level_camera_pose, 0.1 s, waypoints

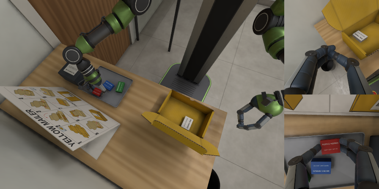R -282 645 314, -16 97 -15, -89 -8 44, 45, tips 0 -34 145, 12 28 147, -12 28 146. L 361 537 98, -61 56 -56, -43 35 83, 0, tips 0 -3 141, 12 1 144, -12 1 144. Base. Camera 670, -4 91 41, 100 5 0
R430661329484597485411492544045t500500500i500500500m500500500 L590634274439556444457535583000t500500500i500500500m500500500 B500500500

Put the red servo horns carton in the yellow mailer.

R429648328483597485411492544031t500511498i500491498m500492498 L591634274438556444457536583000t500481487i500516490m500516490
